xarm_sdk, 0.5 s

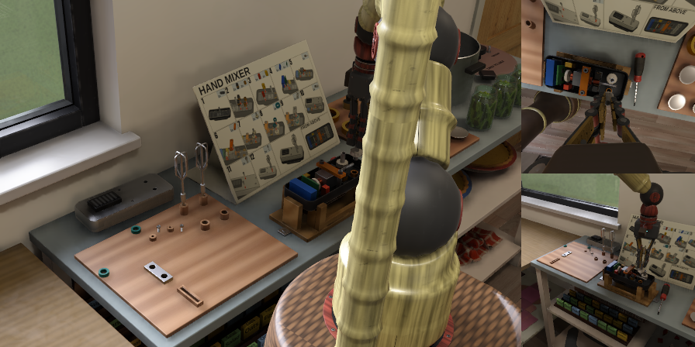R 474 -589 181, 0 1 -100, 19 -98 -1, 8. Base. Camera -300 695 1038, 53 -64 -55, -75 -66 5
arm.set_servo_cartesian([473.5, -589.0, 181.4, -179.5, 0.0, 10.7])
arm.set_gripper_position(54)
base.move(0.0, 0.0, 0.0)

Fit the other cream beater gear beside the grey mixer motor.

arm.set_servo_cartesian([472.8, -591.5, 152.8, -179.8, -0.2, 10.7])
arm.set_gripper_position(43)
base.move(0.1, -0.1, 0.0)
